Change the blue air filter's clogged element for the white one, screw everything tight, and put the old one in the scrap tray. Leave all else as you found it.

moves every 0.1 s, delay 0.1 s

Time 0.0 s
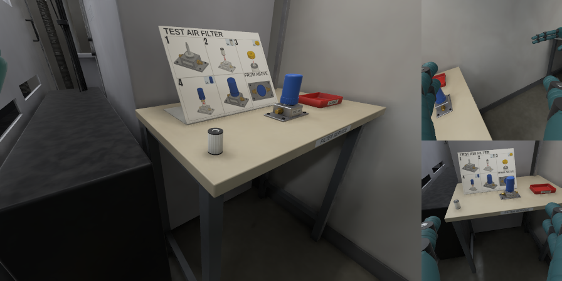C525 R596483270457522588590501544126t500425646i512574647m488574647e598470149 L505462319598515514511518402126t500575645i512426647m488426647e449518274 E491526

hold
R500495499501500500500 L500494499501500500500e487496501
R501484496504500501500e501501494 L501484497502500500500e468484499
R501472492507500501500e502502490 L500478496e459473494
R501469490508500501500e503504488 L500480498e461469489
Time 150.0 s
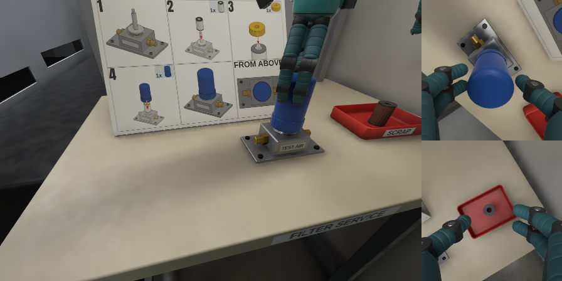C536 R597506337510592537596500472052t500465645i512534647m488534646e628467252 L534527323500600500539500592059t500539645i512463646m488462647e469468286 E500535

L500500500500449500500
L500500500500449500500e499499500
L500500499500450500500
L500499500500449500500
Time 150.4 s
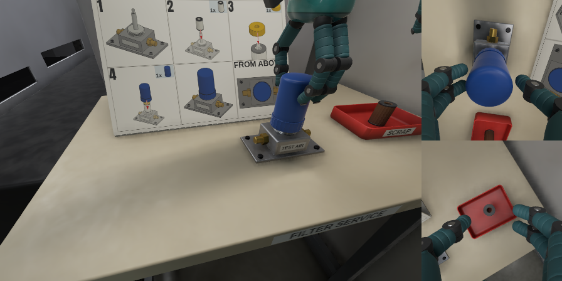C536 R597506337510592537596500472052t500465645i512534647m488534646e628467252 L534527323500600500463500593059t500539645i512463646m488462647e469468286 E500535

L500500500500449499500
L500500500500450499500
L500500500499450500500e501499499
L500500500499450500500
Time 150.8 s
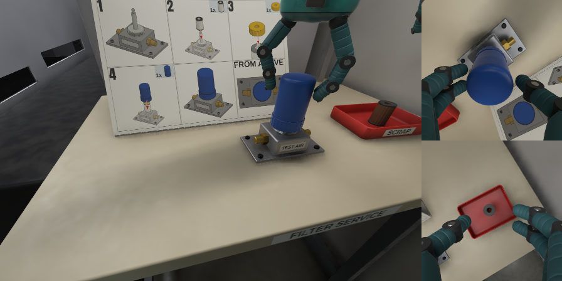C536 R597506337510592537596500472052t500465645i512534647m488534646e628467252 L534526323500600501408500540059t500539645i512463646m488462647e468469286 E500535

L500500500500450500500
L500501500500449500500
L500500500500449500500
L500500500500450500500e500499500
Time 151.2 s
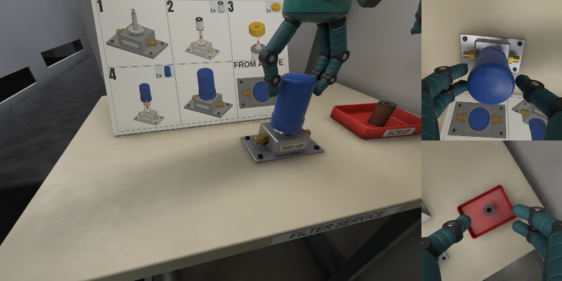C536 R597506337510592537596500472052t500465645i512534647m488534646e628467252 L534527323500600500406500465059t500539645i512463646m488462647e469470286 E500535

L500500500500450500500
L500499501500449500500
L500501500500450500500
L500500500500450500500
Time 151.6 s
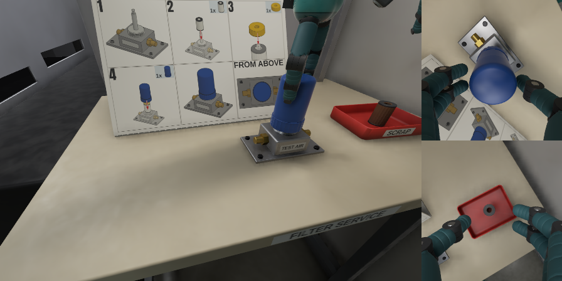C536 R597506337510592537596500472052t500465645i512534647m488534646e628467252 L534527323500600500457500410059t500539645i512463646m488462647e469470286 E500535

L500500500500450499500i500501500e499499500
L500500500500449500500t500493500i500505500m500505500
L500500500500450500500t500496500i500504500m500504500
L500501499500450500500t500499500i500505500m500505500
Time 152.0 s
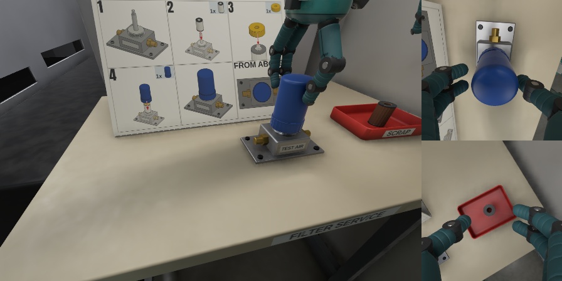C536 R597506337511592537596500472052t500465645i512534647m488534646e628467252 L534527323500600500532500405057t500538645i512464646m488463647e469471285 E500535

L500500501500454500500t500502500i500505500m500505500
L500500501500473500500i500505500m500505500
L500500500500491500500t500499500i500501500m500501500
Lt500491499i500505499m500505499
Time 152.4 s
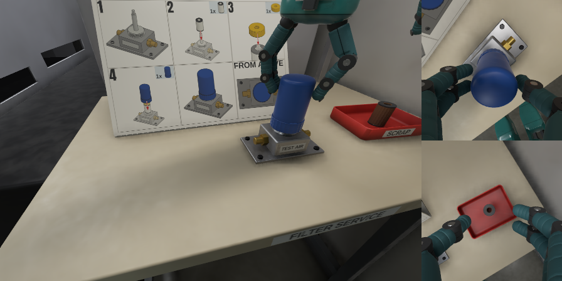C536 R597506337510592537596500472052t500465645i512534647m488534646e628467252 L534527323500600500582500442051t500538645i512470647m488470647e470472285 E500535

Lt500481496i500512497m500512497
Lt500474493i500517495m500518495
L499500500500515500500
L499500500500537500500t500475493i500517495m500518495e498496502
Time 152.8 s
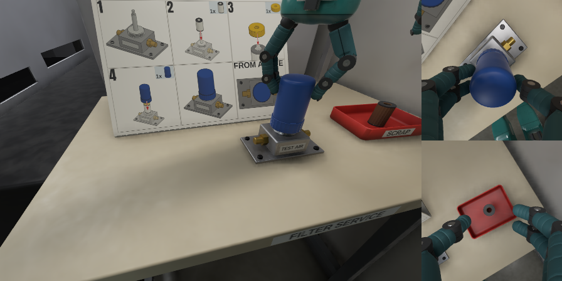C536 R597506337510592537596500472052t500465645i512534647m488534646e628467252 L534527323500600500582500443044t500534645i512473646m488472646e470472285 E500535

L499500500500550500500
L498500500500553500500
L498500501500554500500m500519495
L498500501500554500500
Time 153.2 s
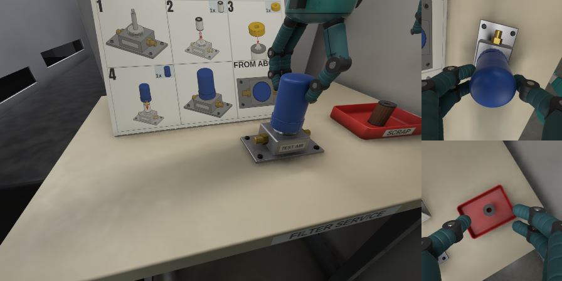C535 R598502337511592537595500470052t500465645i512534647m488534646e627463251 L535523324500600500527500404044t500533645i512473646m488472646e469467288 E500535

L497500501501555500500e498496501
L497500501501554501500
L497500502500554501500
L497500502500554500500
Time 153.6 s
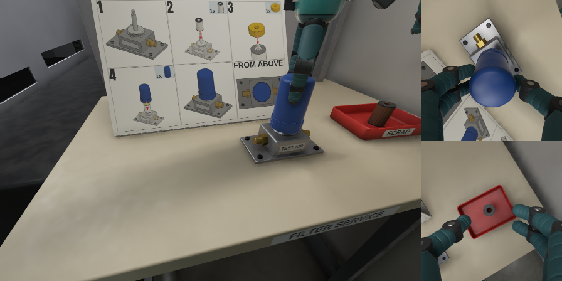C535 R598502337511592537595500470052t500465645i512534647m488534646e627464251 L535524324500600500448500414044t500533645i512472646m488471646e469467288 E500535

L497500502501555500500
L497500503501554500500e498496502
L497500503500554500500
L497500503500554500500
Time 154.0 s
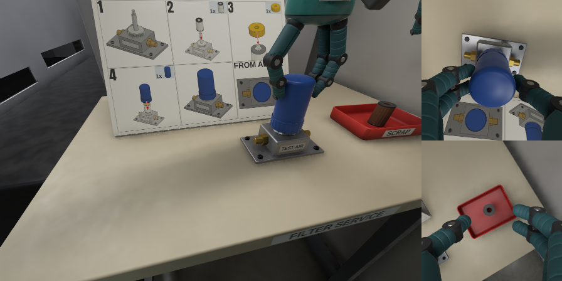C536 R597506337510592537596500472052t500465645i512534647m488534646e628467252 L534527322500600500402500478044t500533645i512472646m488471646e469470286 E500535

L498500504501554500500
L498500504501554500500
L499500503501554500500e500496501
L499500503501554500500
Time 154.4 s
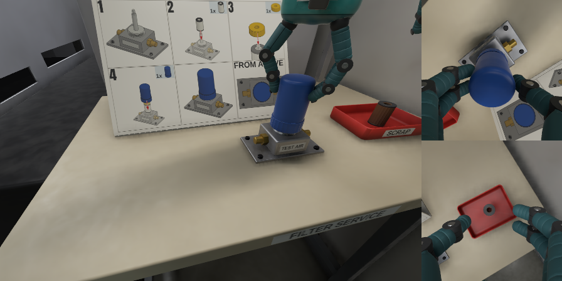C536 R597506337510592537596500472052t500465645i512534647m488534646e628467252 L534527322500600500417500556044t500532645i512472646m488471646e469470286 E500535

L499500503501553500500
L500500503500554500500
L500500503500554500500
L500500502501555500500e500496500
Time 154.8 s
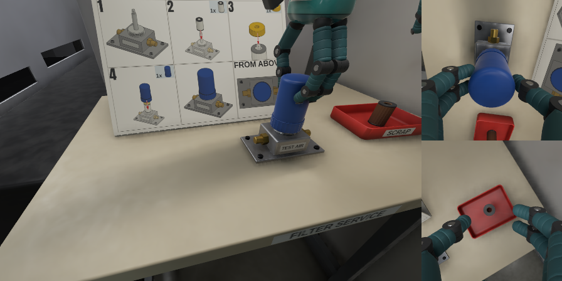C536 R597506337510592537596500472052t500465645i512534647m488534646e628467252 L534527322500600500484500599044t500532645i512472646m488471646e469469286 E500535

L500500502501554500500
L500500502501554500500t500478493
L500500501500543500500t500489498i500509498m500510498
L500500501500526500500t500501500i500499500m500500501
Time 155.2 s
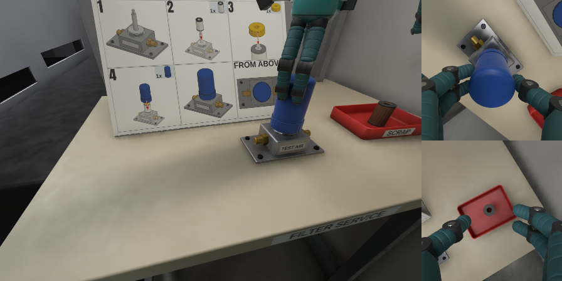C536 R597506337510592537596500472052t500465645i512534647m488534646e628467252 L534527322500600500568500574044t500532645i512472646m488471647e469468286 E500535

L500500501500513500500t500501500i500498500m500498500
Lt500502500i500497500m500497500
Lt500503500i500497500m500497500
Lt500505500i500494500m500494500
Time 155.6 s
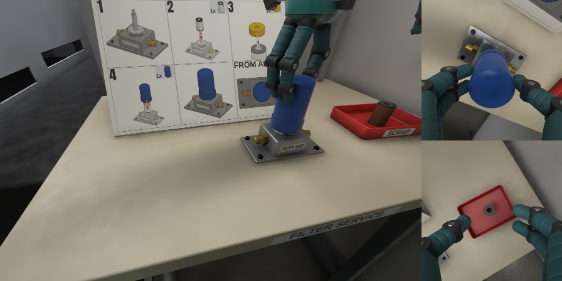C536 R597506337510592537596500472052t500465645i512534647m488534646e628467252 L534527323500600500579501561049t500534645i512470646m488468647e469468286 E500535

Li500494500
L500500500500494500500t500502500
L500500500500475500500
L500500500500457500500e498498501
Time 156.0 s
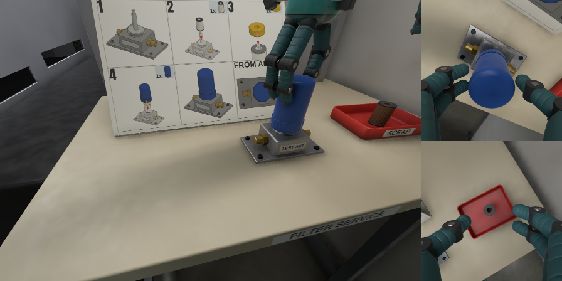C536 R597506337510592537596500472052t500465645i512534647m488534646e628467252 L534527323500600500577500564058t500539645i512464646m488463647e469468286 E500535

L500500500500451500500
L500500500500450500500
L501500499500449500500
L500500500500449500500
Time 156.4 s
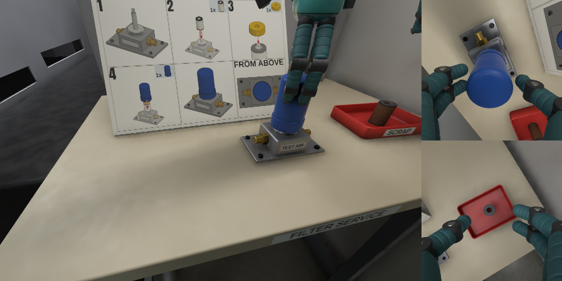C536 R597506337510592537596500472052t500465645i512534647m488534646e628467252 L534527323500600500517500599059t500539645i512463646m488462647e469468286 E500535

L500500500500450500500e500499500
L500500500500450500500
L500500500500450500500
L500500500500449500500
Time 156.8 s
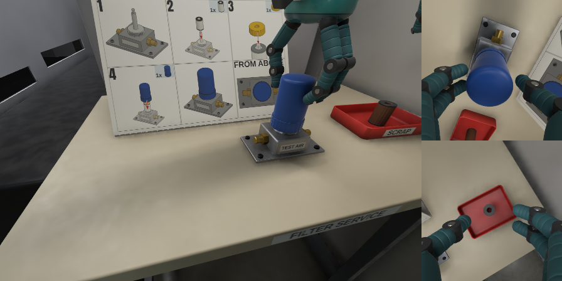C536 R597506337510592537596500472052t500465645i512534647m488534646e628467252 L534527323500600500436500577059t500539645i512463646m488462647e469469286 E500535

L500500500500449500500
L500500500500449500500e499499500
L500500500500449499500
L500500501500450499500
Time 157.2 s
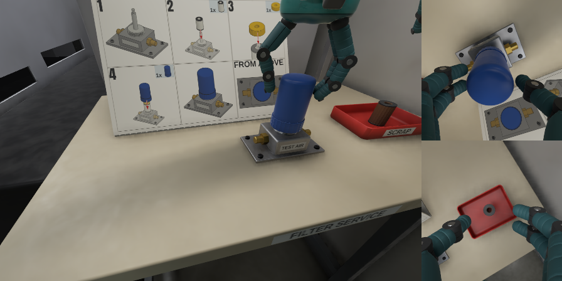C536 R597506337510592537596500472052t500465645i512534647m488534646e628467252 L534527322500600500402500518059t500539645i512463646m488462647e469469286 E500535

L500500500499449500500
L500500499499449500500
L500500500500449500500e500499499
L499500501500449500500
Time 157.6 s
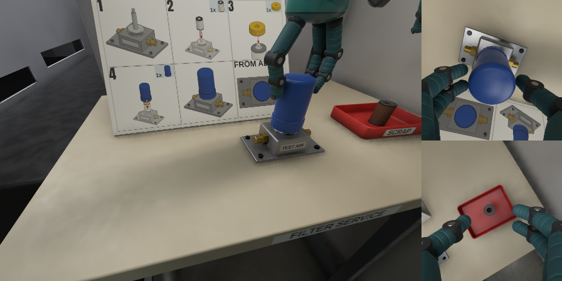C536 R597506337510592537596500472052t500465645i512534647m488534646e628467252 L534527322500600500423500437059t500539645i512463646m488462647e469470286 E500535

L500499500500450500500
L500501499500450500500
L500500500500450500500
L500500500500449500500t500499500i500501500m500501499e500500500
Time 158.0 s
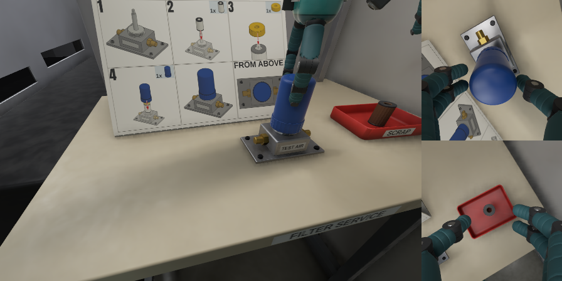C536 R597506337510592537596500472052t500465645i512534647m488534646e628467252 L534527322500600500479500402059t500539645i512463646m488462647e469471285 E500535

L500500500500449500500t500493499i500505500m500506499
L500500501500450500500t500495501m500505500
L500500500500449500500t500500501i500505500m500505500
L500500500500456500500t500502500i500505500m500505500
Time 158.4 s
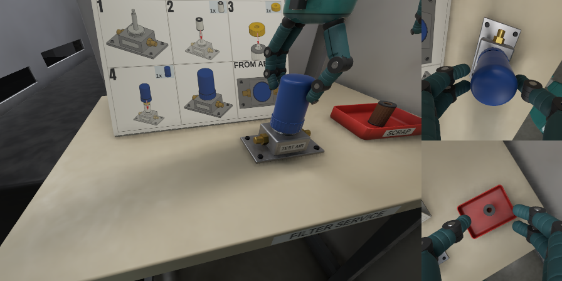C536 R597506337510592537596500472052t500465645i512534647m488534646e628467252 L534527322500600500554500416052t500536645i512466646m488466646e469471285 E500535

L500500501500475500500m500505500
L500501500500492500500t500497499i500501500m500501500
Lt500488498i500505499m500505499e499496501
L500500500t500480496i500512497m500511497
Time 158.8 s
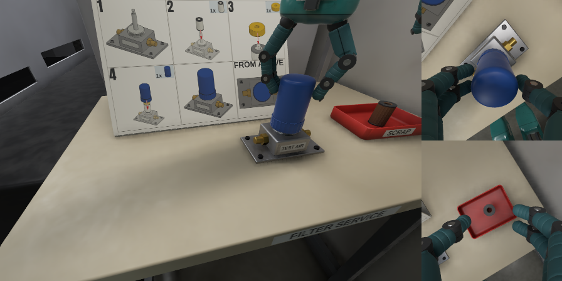C536 R597506337510592537596500472052t500465645i512534647m488534646e628467252 L534527322500600500584500445049t500536645i512470646m488471646e469472285 E500535

Lt500475493i500516495m500517495
L499499501500507500500t500477493i500515496
L499499501500527500500t500475493i500517496m500519495
L499499501500546500500
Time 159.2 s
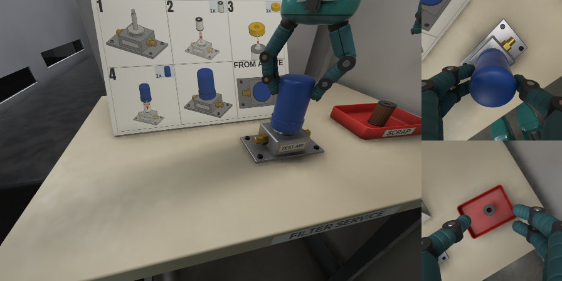C536 R597506337510592537596500472052t500465645i512534647m488534646e628467252 L534527322500600500581500442044t500533645i512472646m488472646e469471285 E500535

L499499501500553500500
L499499501500555500500m500518495
L498500501501555500500
L498500501501555500500e498495501
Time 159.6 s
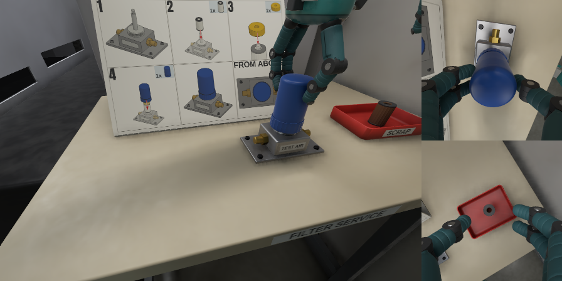C535 R598502337511592537595500470052t500465645i512534647m488534646e627463251 L535524324500600500518500402044t500533645i512473646m488472646e469468288 E500535

L498500501500555500500
L498500501500554501500
L498500502501554501500
L498500502501555500500
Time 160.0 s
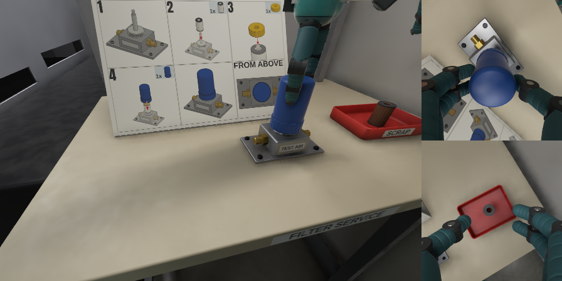C535 R598503337511592537595500470052t500465645i512534647m488534646e627464251 L535524324500600500440500420043t500533645i512472646m488472646e469467288 E500535

L497500502500555500500
L498500502500554500500e499495501
L498500503501554500500
L498500503501555500500
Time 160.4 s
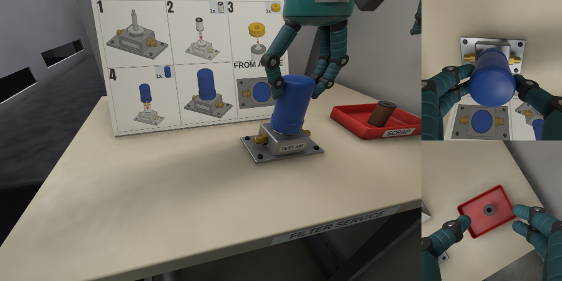C536 R597506337510592537596500472052t500465645i512534647m488534646e628467252 L534527322500600500401500488043t500532645i512472646m488472646e469470286 E500535

L498500503501555501500
L499500503501554501500
L499500503500554500500t500477493i500519495m500520495
L499500503500554500500e499496501
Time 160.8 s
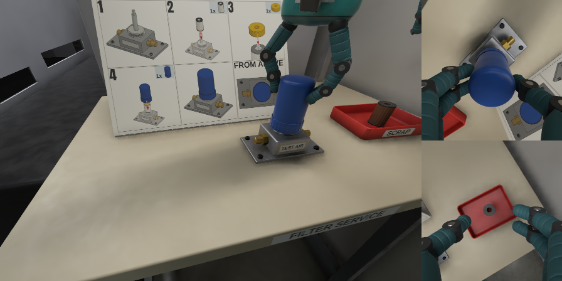C536 R597506337510592537596500472052t500465645i512534647m488534646e628467252 L534527322500600500424500565043t500532645i512471646m488471646e469469286 E500535

L499500502501554500500
L499500502501555500500
L499500502501555500500
L499500502501555500500
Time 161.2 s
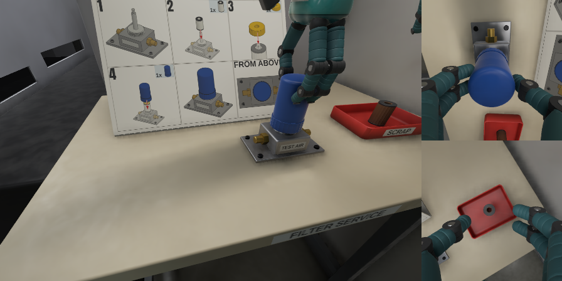C536 R597506337510592537596500472052t500465645i512534647m488534646e628467252 L534527322500600500506500600043t500532645i512471646m488471647e468468286 E500535

L499500502501555500500e501497499
L500500502501550500500t500485496i500513497m500514497
L499500501501534500500t500496499i500503499m500503499
L499500501500518500500t500501500i500499500m500499500
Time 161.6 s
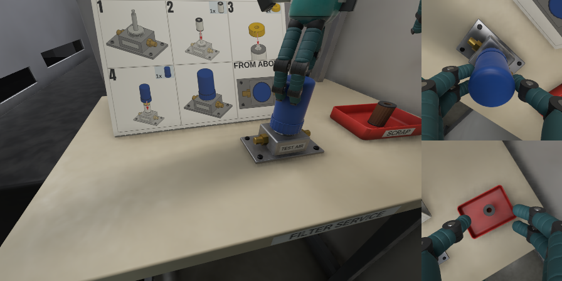C536 R597506337510592537596500472052t500465645i512534647m488534646e628467252 L534528322500600500569500573044t500532645i512471646m488471647e469468285 E500535

L500500502500508500500t500502500i500497500m500497500
L500500501t500502500i500496500m500496500
Lt500505500i500493500m500494500
Lt500505500m500494500
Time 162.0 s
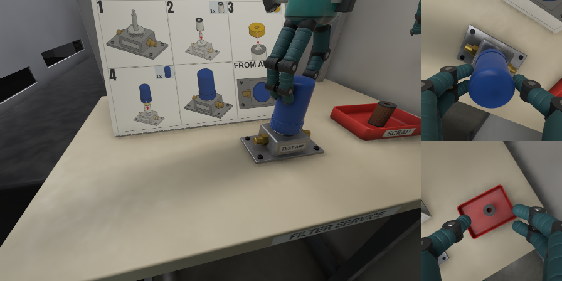C536 R597506337510592537596500472052t500465645i512534647m488534646e628467252 L534528323500600500580500560049t500535645i512469646m488468647e469468285 E500535

L500500500500499500500t500503500m500496500
L500500500500482500500
L500500500500461500500
L500500500500451500500i500499500e500499501
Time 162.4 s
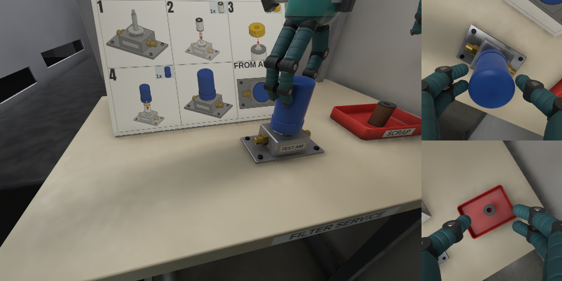C536 R597506337510592537596500472052t500465645i512534647m488534646e628467252 L534528323500600500572500569059t500539645i512463646m488463647e469468286 E500535

L500500500500450500500
L500500500500449500500
L500500500500449500500
L500500500500448500500
